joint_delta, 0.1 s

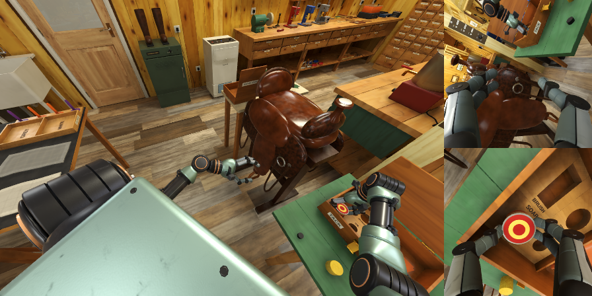R joints 38 4 53 3 -91 69, 610 -281 58, 0 -1 -100, 31 -95 1, 45, tips 0 -31 144, 12 32 146, -12 30 146. L joints -14 18 113 79 -53 -39, 471 125 187, 56 -78 -29, -52 -6 -85, 67, tips 0 43 145, 12 -42 147, -12 -41 147. Torso joints 749. Base. Camera 117 44 756, 53 36 -77, 57 -82 0

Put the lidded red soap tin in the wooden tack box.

R501499484499515500485t500530489i500473492m500475492 L500500500500500500501t500500500i500500500m500500500 B500500500
